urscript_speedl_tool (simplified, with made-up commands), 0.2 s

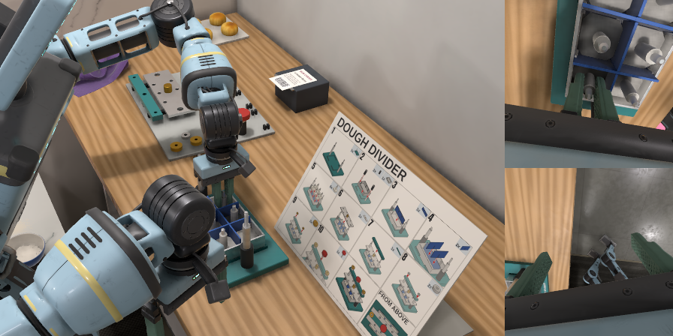R -97 731 593, 0 100 0, -65 0 -76, 110. L -73 908 1062, 0 100 0, -88 0 -48, 15. Base. Camera 1789, -1 61 79, 100 1 0

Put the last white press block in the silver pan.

right: speedl(in_tool([0.000, 0.000, 0.000, 0.00, 0.00, 0.00]), a=5)
right: rq_move(0)
left: speedl(in_tool([0.001, -0.002, 0.003, 0.00, 0.00, 0.00]), a=5)
left: rq_move(186)
set_base([0.000, 0.000, 0.00])
